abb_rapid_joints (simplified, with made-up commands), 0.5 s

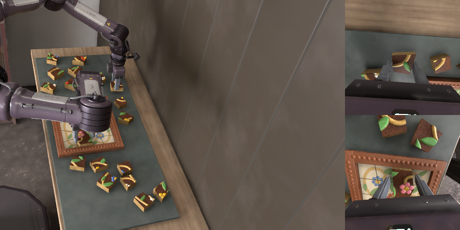R joints 93 30 -112 112 -70 -5 73, 394 -94 61, 0 0 -100, -99 -14 0, 60. L joints 94 20 -124 58 -63 20 -52, 614 207 53, 0 0 -100, -8 -100 0, 48. Torso joints 787. Base. Camera 96 -1156 1245, 40 63 -67, 91 -38 18
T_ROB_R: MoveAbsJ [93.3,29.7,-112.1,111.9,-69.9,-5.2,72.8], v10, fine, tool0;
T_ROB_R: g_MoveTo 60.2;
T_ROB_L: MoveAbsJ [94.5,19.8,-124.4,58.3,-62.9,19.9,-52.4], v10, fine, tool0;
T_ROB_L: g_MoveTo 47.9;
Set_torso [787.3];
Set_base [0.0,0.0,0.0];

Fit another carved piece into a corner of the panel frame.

T_ROB_R: MoveAbsJ [99.9,39.9,-116.9,111.9,-68.1,-0.8,39.8], v200, fine, tool0;
T_ROB_R: g_MoveTo 73.3;
T_ROB_L: MoveAbsJ [99.7,23.4,-119.0,74.3,-67.8,15.2,-42.0], v150, fine, tool0;
T_ROB_L: g_MoveTo 38.1;
Set_base [0.0,0.1,0.0];
